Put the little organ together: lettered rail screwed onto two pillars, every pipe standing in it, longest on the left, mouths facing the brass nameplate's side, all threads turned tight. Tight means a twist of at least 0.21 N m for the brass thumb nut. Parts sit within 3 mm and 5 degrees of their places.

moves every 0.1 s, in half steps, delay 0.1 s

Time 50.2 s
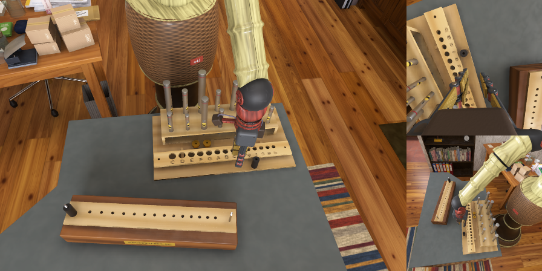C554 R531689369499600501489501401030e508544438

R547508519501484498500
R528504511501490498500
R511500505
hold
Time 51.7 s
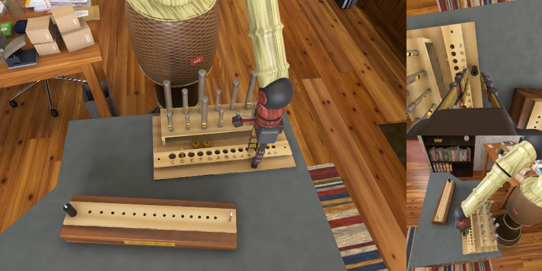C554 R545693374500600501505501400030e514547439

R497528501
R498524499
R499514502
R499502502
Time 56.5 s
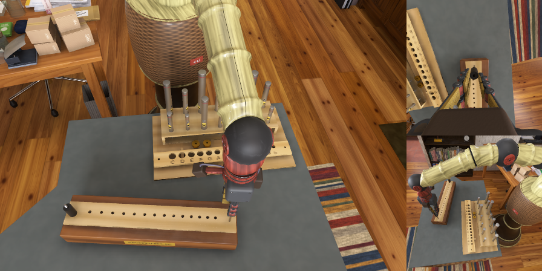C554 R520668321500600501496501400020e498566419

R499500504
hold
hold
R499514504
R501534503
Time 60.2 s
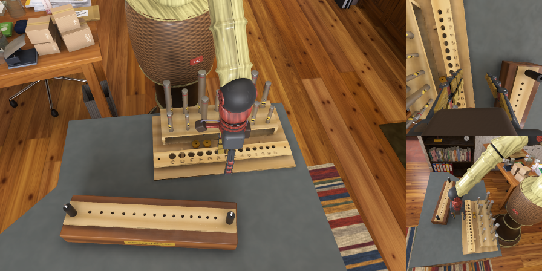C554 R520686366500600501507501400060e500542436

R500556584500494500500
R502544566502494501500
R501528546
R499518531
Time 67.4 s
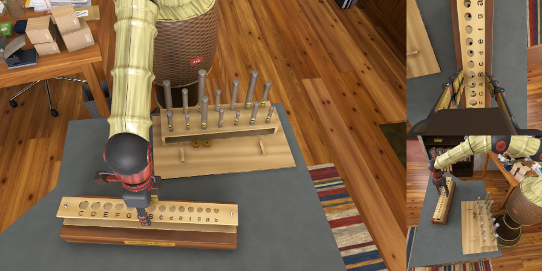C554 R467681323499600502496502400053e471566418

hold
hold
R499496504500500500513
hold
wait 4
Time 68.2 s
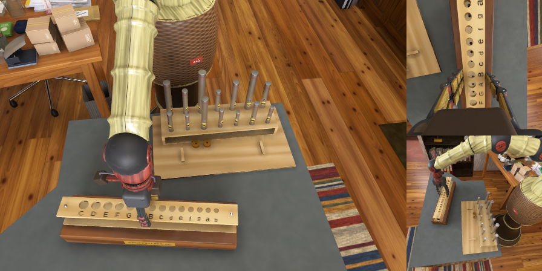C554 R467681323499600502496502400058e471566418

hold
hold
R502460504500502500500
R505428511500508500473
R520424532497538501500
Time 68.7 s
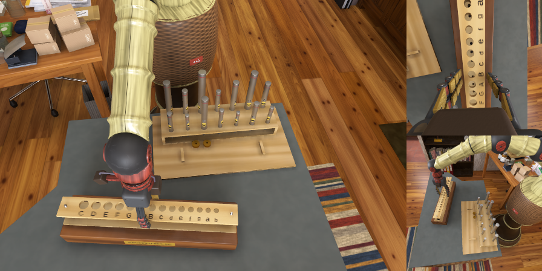C554 R467680324499600502495502400066e471565418

R536456562500570500500
R547490574500588500500
R547512574502592501500
R544528575503594499500
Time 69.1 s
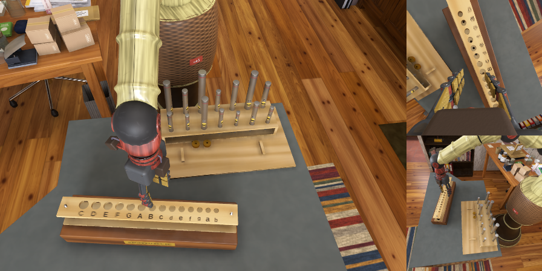C554 R473670333500600500455500410052e474549425

R544528575503594499500
R546526576500594500500
R546524576500594500500
R548524577500596500500
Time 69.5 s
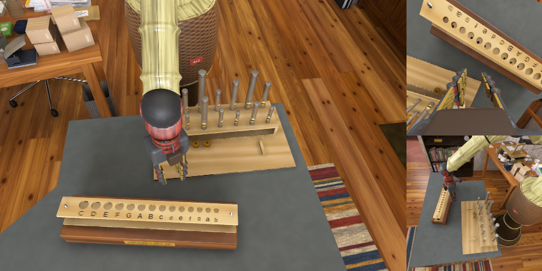C554 R482676348499600501409500458039e479543431

R546526576500596500500
R546528576500594500500
R543528576501594498500
R545526577501594498500
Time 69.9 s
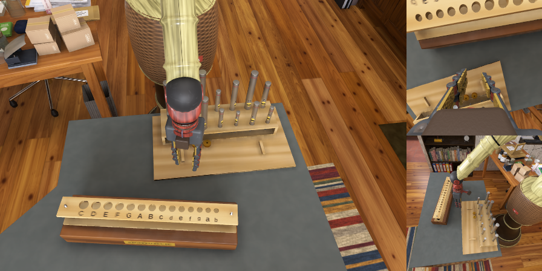C554 R492682363499600500403499524039e484538437

R546524576501594498500
R545524573500592500500
R542524571500588500500
R537520560500576500500
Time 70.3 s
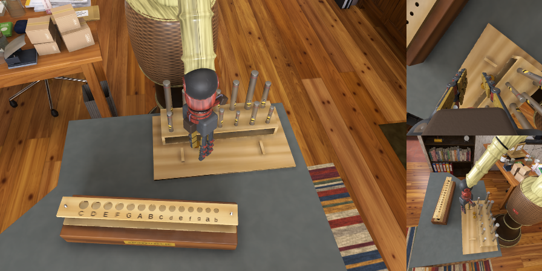C554 R501688378499600500438499579039e490536441

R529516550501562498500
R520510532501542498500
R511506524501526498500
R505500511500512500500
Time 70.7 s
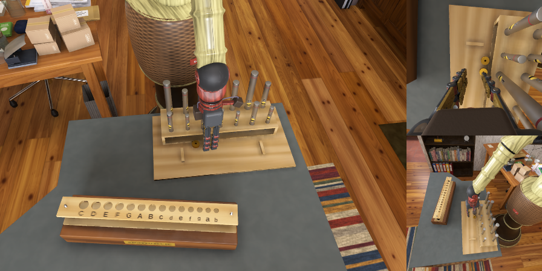C554 R507692388499600501479499598039e494535444

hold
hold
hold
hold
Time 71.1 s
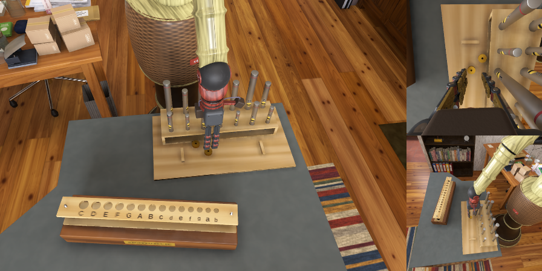C554 R508693389499600501484499599039e495535444

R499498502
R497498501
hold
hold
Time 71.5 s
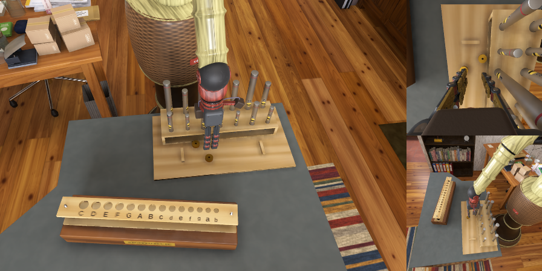C554 R508693389499600501484499599039e494535444

hold
R501496498500476500500
R501494496500450500500
R501492491500430500500
R499492490500418500500
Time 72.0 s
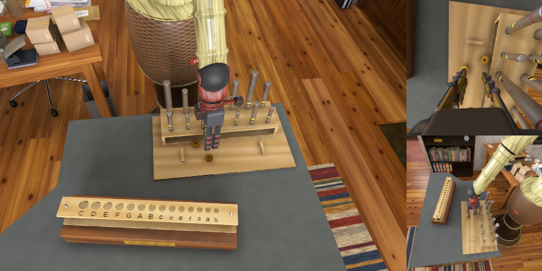C554 R508693388499600501468499595039e494536444

R499494490500412500500
R500496493500410500500
R501494491500410500500
R501494491500410500500
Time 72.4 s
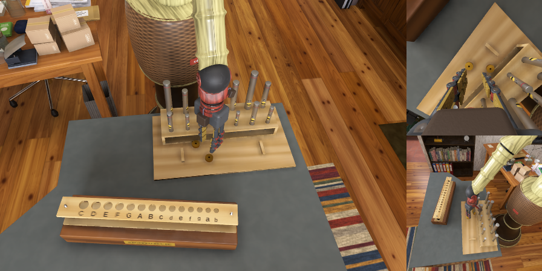C554 R508692386499600501420499559039e494536443

R499496490500410500500
R499498490500410500500
R500500488500410500500
R501504491500412500500
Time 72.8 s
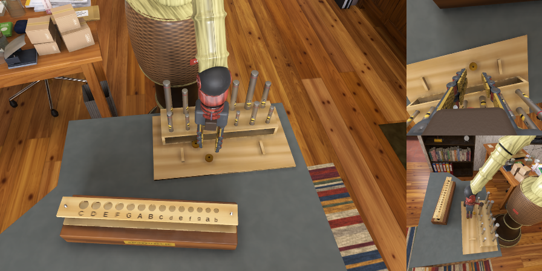C554 R508692383499600501400499499039e494537442

R501508491500414500500
R501510491498420499500
R500520493498434499500
R499532497500452500500
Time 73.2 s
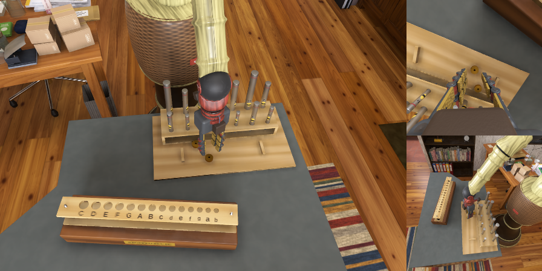C554 R508694381499600501415500448039e494539440

R500532500500474500500
R500522500
R501510503
hold
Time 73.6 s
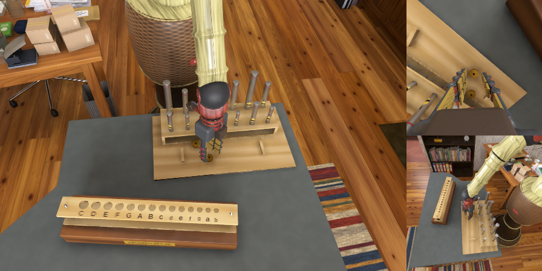C554 R508701380500600501434501425039e495544437

hold
hold
R499506502
R499516502
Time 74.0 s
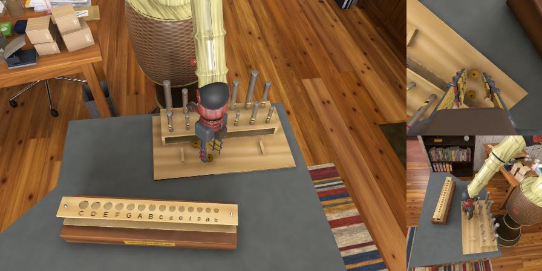C554 R508701380500600501433500425039e495544437

R501524503
R501522503
R501512503
hold
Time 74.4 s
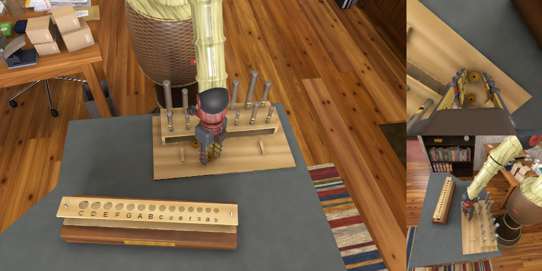C554 R508706380500600501433500425039e495548435

hold
R499496502500500500461
hold
hold
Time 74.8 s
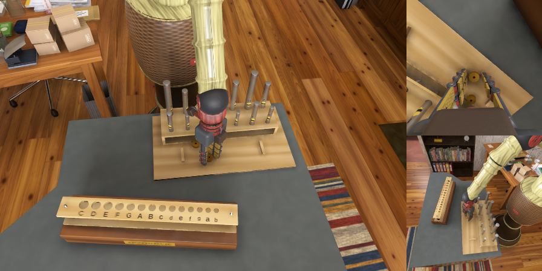C554 R508706380500600501433500425039e495548435

hold
hold
hold
hold
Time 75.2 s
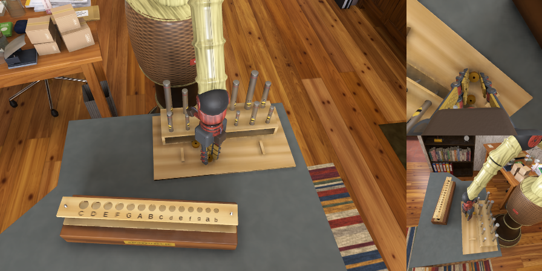C554 R508706380500600501433500425026e495548435

R501496503
hold
hold
hold
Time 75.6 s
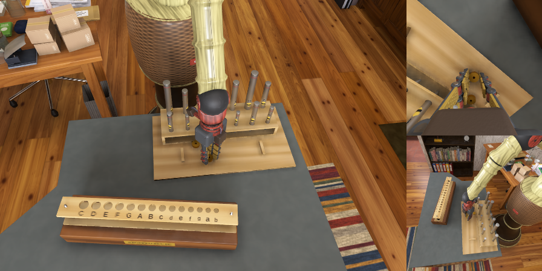C554 R508706380500600501433500425025e495548435

hold
R501460498500496500500
R502428489500486500500
R510414459500456500500
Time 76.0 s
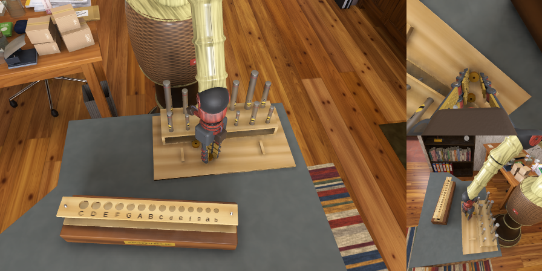C554 R509702379500600501435500424025e495547436

R514432435500426500500
R520446415500410500500
R519456412500406500500
R520456415500404500500
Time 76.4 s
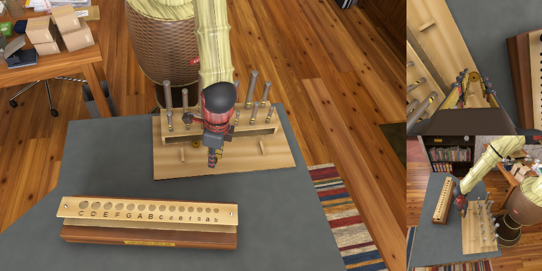C554 R511689366500600501481501402025e495543436

R519454417498404499500
R520454419497406498500
R520456419498406499500
R521458418497406501500
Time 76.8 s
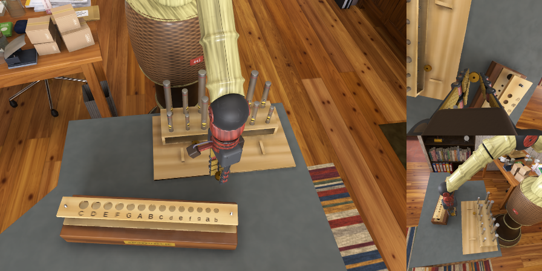C554 R515681348500600502547502412025e496548431

R520458415497406501500
R520458419498408499500
R518460426498412499500
R516468436498424499500
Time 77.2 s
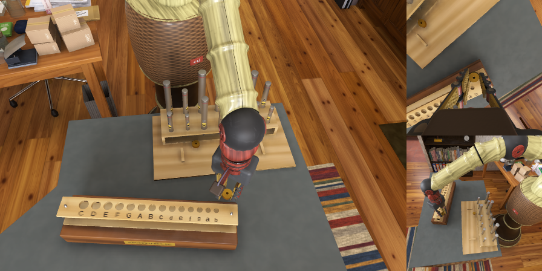C554 R519673330499600502591502459025e498557424

R513480451498440499500
R509498472498462499500
R504510491498482499500
R500510500
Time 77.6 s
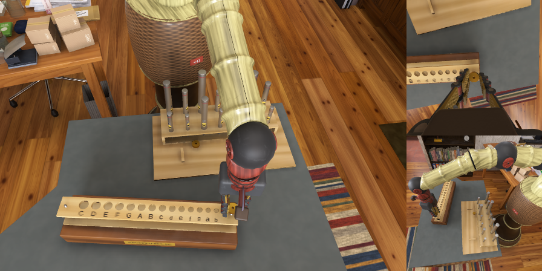C554 R521671321499600502600501495025e499569419

hold
hold
hold
hold
hold
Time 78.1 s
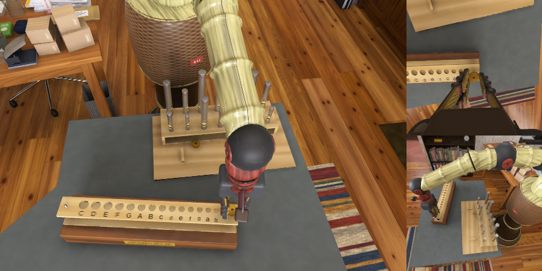C554 R521673320500600501600500496025e499570418

R501496506
R503494507
hold
hold
hold
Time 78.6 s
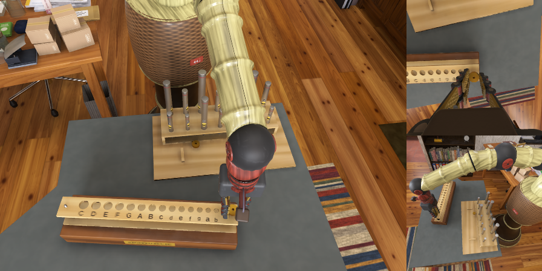C554 R522672321500600501600500496025e499570418

R499506504
R499512504
R499518504
R501514503
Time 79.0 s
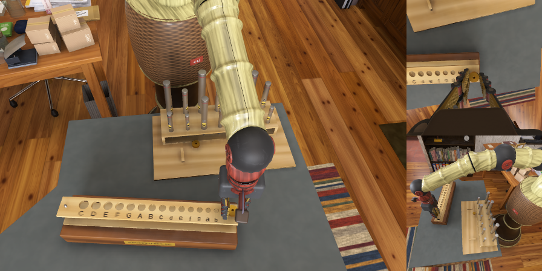C554 R522675321500600501600501496025e499571418

R499508504
hold
hold
R502498504499546502500
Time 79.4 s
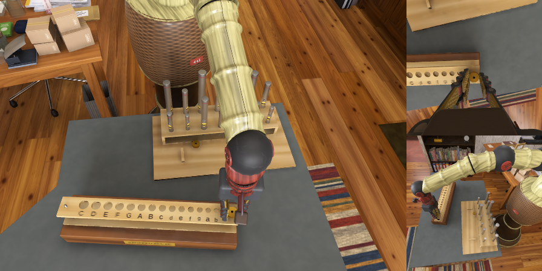C554 R521677321499600501600501496025e499572418

R501498503499592502500
R501498503498614499500
R499498504498616499500
R499498504500616500500
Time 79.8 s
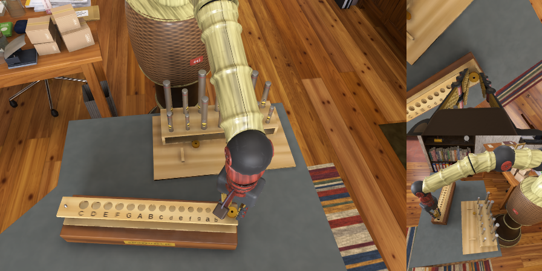C554 R521677321500600501579501439025e499572418

R499498504500616500500
R499498504500616500500
R499498504500616500500
R499498504500614500500
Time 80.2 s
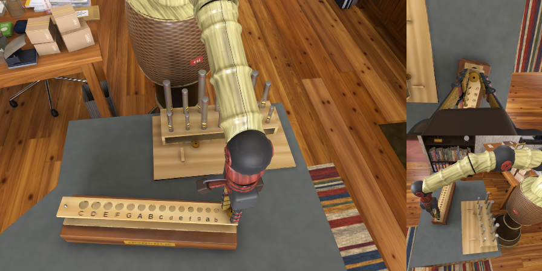C554 R521677320500600501509501400025e499572418

R499498504500614500500
R499498504500616500500
R501498506500616500500
R501498506500616500500
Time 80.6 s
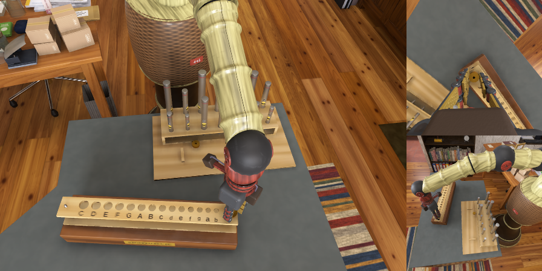C554 R521677320500600501433500425025e499572418

R501498506500616500500
R501498506500616500500
R501498506500616500500
R501498506500616500500
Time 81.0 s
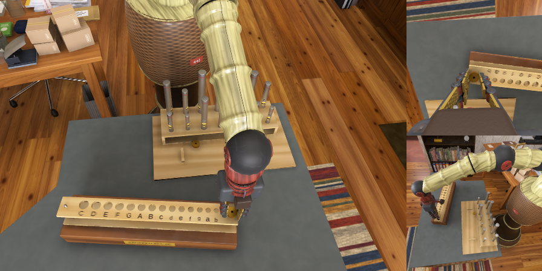C554 R521677321499600501401500488025e499572418

R501498506500614500500
R501498506500614500500
R501498506500616500500
R501498506500616500500
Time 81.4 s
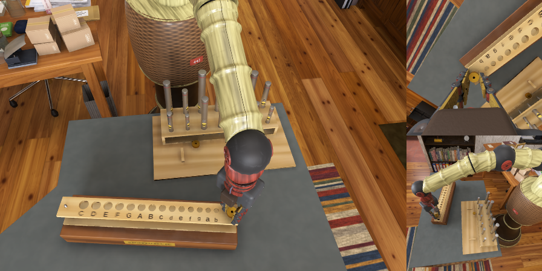C554 R521677321499600501423499564025e499572418

R501498506500616500500
R502498504500616500500
R502498504500616500500
R502498504500616500500
